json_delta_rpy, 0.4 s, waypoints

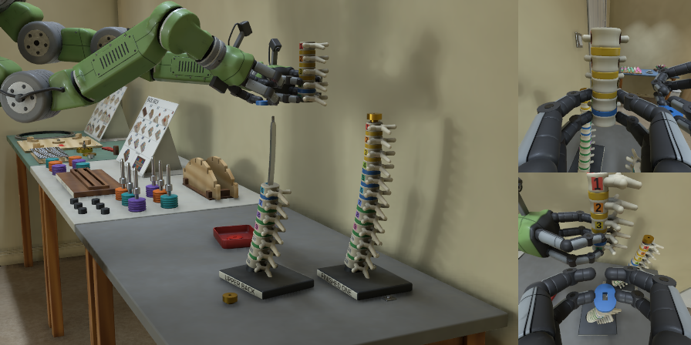R 621 -299 397, 81 26 -53, 32 -95 3, 10, tips 18 -18 128, 18 8 126, -18 21 130, -18 -21 130. L 703 -257 403, 30 -95 -10, -95 -30 0, 29, tips 19 22 146, 18 -23 146, -18 -24 146, -18 23 146. Base. Camera 213 -1713 520, 25 95 -19, 97 -26 -1

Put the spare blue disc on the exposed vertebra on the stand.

{"right": {"position": {"x": 12.1, "y": -1.2, "z": -10.0}, "rotation": {"roll": 0.5, "pitch": -2.1, "yaw": -1.0}, "thumb": {"thumb_x": 0.0, "thumb_y": 0.0, "thumb_z": 0.7}, "index": {"index_x": 0.0, "index_y": 0.1, "index_z": -0.1}, "middle": {"middle_x": 0.0, "middle_y": -11.4, "middle_z": -4.5}, "ring": {"ring_x": 0.0, "ring_y": 11.5, "ring_z": -4.4}}, "left": {"position": {"x": -0.7, "y": 0.9, "z": 0.7}, "rotation": {"roll": -0.5, "pitch": 0.0, "yaw": -0.3}, "grip": 0.11, "thumb": {"thumb_x": -0.1, "thumb_y": -14.1, "thumb_z": -5.1}, "index": {"index_x": -1.0, "index_y": 21.0, "index_z": -8.0}, "middle": {"middle_x": -0.5, "middle_y": 21.8, "middle_z": -7.8}, "ring": {"ring_x": -1.0, "ring_y": -21.0, "ring_z": -8.0}}, "base": {"forward": 0.1, "left": -0.6, "turn_left": 0.0}}
